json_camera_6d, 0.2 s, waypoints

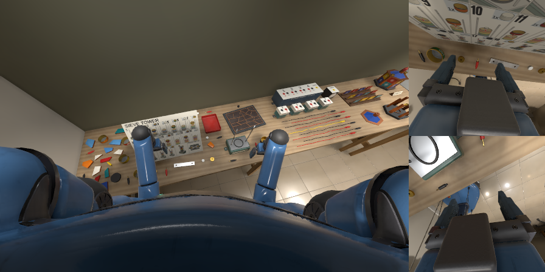R 323 115 787, 0 48 88, 100 5 -3, 94. L -275 98 792, 0 49 87, 98 -17 9, 94. Base. Camera 883, 0 -48 -88
{"right": {"position": [0.323, 0.115, 0.787], "rotation": [0.060, -0.874, 0.482, 0.998, 0.052, -0.031], "gripper": 0.094}, "left": {"position": [-0.275, 0.098, 0.792], "rotation": [-0.198, -0.857, 0.476, 0.980, -0.173, 0.095], "gripper": 0.094}, "base": [0.000, 0.000, 0.000]}

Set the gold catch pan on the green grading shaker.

{"right": {"position": [0.338, 0.098, 0.812], "rotation": [0.118, -0.869, 0.481, 0.993, 0.102, -0.058], "gripper": 0.075}, "left": {"position": [-0.276, 0.099, 0.792], "rotation": [-0.198, -0.857, 0.476, 0.980, -0.174, 0.093], "gripper": 0.094}, "base": [0.000, 0.000, 0.000]}
